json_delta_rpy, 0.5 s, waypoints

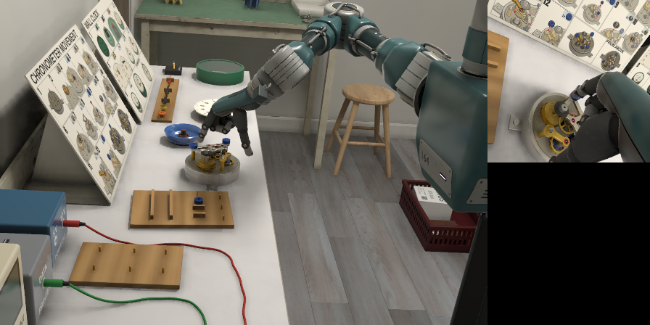R 443 -283 92, 4 -6 -100, 89 -45 7, 69, tips 15 -10 123, 15 104 124, 7 44 74, -10 40 66, -21 39 59. Camera 600 920 623, -15 -89 -43, -99 13 8

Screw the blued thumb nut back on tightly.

{"arm": {"position": {"x": 20.9, "y": 36.8, "z": 0.7}, "rotation": {"roll": 1.1, "pitch": 0.9, "yaw": 5.2}, "grip": 0.60, "thumb": {"thumb_x": 0.1, "thumb_y": 6.7, "thumb_z": 1.0}, "index": {"index_x": 0.1, "index_y": -9.6, "index_z": 1.3}, "middle": {"middle_x": -0.5, "middle_y": 0.0, "middle_z": 0.3}, "ring": {"ring_x": 0.0, "ring_y": 0.1, "ring_z": 0.7}, "little": {"little_x": 0.7, "little_y": 0.2, "little_z": -0.4}}}
